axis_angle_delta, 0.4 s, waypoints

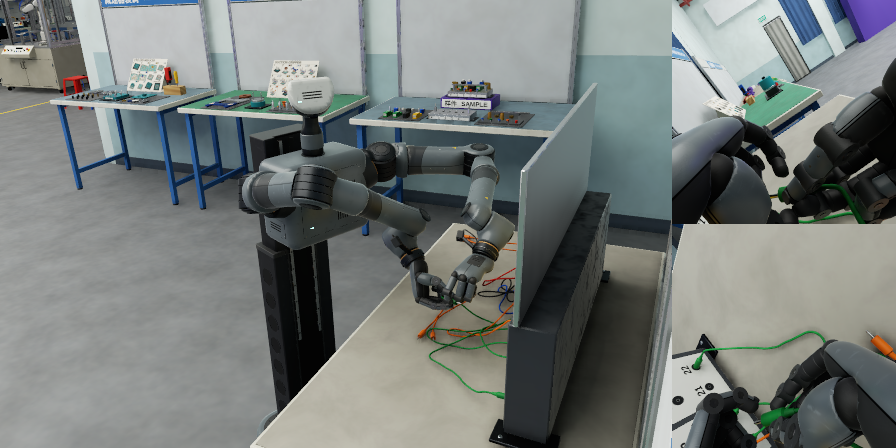R 540 45 143, 96 27 -10, 3 -43 -90, 0, tips 16 39 123, 25 60 125, 6 45 122, -14 43 57. L 564 39 139, 0 -36 -93, -32 88 -34, 18, tips 17 -21 108, 26 -67 109, 6 -44 69, -13 -42 62. Base. Camera 1465 -947 921, -75 54 -39, 60 80 -6

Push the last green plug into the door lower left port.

right position: 0.1 0.0 0.0; thumb: 0.5 2.9 -1.4; index: -0.1 -1.8 -0.7; middle: 0.0 -1.0 -0.6; ring: 0.0 -0.1 0.0
left position: 0.7 0.6 0.9; rotation: -0.03 0.11 0.99 0.3; gripper: 1.9; thumb: 0.1 0.0 -0.1; index: 0.0 0.0 0.0; middle: 0.0 0.0 0.5; ring: 0.0 0.1 0.4
base: 0.0 0.0 0.0
